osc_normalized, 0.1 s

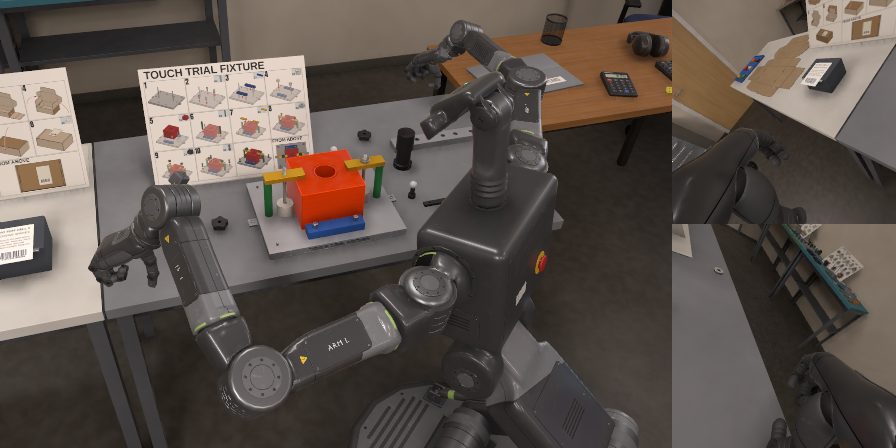R 512 -700 69, 1 0 -100, 100 0 1, 24, tips 16 20 106, 17 74 107, 6 43 74, -10 40 66, -21 39 60. L 523 450 213, 0 0 -100, -89 -45 0, 61, tips 15 -9 125, 24 -85 125, 6 -84 126, -10 -41 66, -22 -40 59. Base. Camera -201 947 1084, 38 -64 -67, -84 -54 4

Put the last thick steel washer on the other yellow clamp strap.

[0.002, -0.001, -0.002, 0.000, 0.000, 0.000, 0.50, 0.000, 0.000, 0.000, 0.000, 0.000, 0.000, 0.000, 0.000, 0.000, 0.000, 0.000, 0.000, 0.000, 0.000, 0.000, 0.002, -0.001, -0.001, 0.000, 0.000, 0.000, -0.26, 0.000, 0.000, 0.000, 0.000, 0.000, 0.000, 0.000, 0.000, 0.000, 0.000, 0.000, 0.000, 0.000, 0.000, 0.000, 0.045, 0.050, 0.088]
